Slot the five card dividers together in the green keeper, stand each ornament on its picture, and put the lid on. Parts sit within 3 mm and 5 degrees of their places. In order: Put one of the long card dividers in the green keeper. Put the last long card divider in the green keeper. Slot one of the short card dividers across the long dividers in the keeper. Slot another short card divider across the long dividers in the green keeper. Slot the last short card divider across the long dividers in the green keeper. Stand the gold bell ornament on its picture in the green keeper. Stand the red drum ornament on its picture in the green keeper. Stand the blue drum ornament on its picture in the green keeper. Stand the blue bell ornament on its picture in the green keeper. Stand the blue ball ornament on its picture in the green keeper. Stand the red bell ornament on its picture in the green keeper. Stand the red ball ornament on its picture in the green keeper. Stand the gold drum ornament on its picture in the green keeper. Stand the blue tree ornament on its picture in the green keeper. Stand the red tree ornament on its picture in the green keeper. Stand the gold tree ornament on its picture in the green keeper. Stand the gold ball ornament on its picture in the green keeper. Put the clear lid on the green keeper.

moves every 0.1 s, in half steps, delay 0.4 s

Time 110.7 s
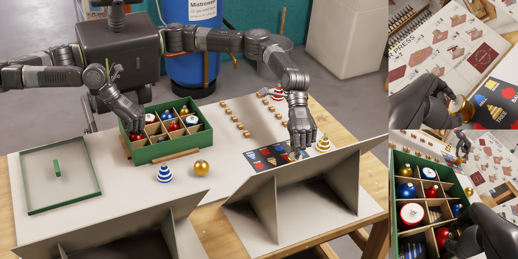C540 R455729528502600499592498461009t515529625i516561626m507545563r490543557l478541552e352680535 L579732503501594466497534594017t515476624i515433626m506456574r490460566l479461560e560700618

R438420490498536499500m500499503r500500502l500500502e460466537 L499496504t501490498m500500497r500500497
R418442486500540500500m500500502e445482539 L497482503i501511497m500500497r500500497l501499497
R410460485500540500500i500499500m499500502l500500502e437498536 L495460503500502500500m500500497r500500497
R408478484500538500500r500499501e438508534 L485430501500504500500
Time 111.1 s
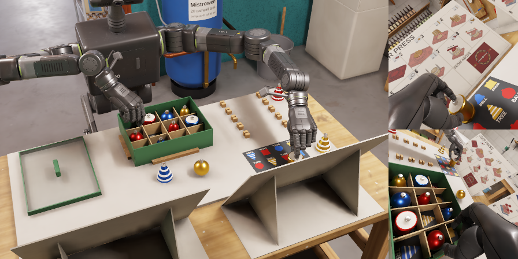C540 R452715528503600499587497451019t515523624i515571625m507543571r490542563l478540557e350674538 L579732503501594466497534594016t515476624i515434626m507456572r490460563l479461557e560701618

R407486482498540499500e440514535 L472410503500506500500m500500497r500499497l500500498
R406494484500540500500r500499501l501500501e443520534 L443406506500508500500
R406498484500538500500e445526532 L419422509500510500500m500500497r500499497l500500498
R404498483500538500500r500500501 L399444511500512500500
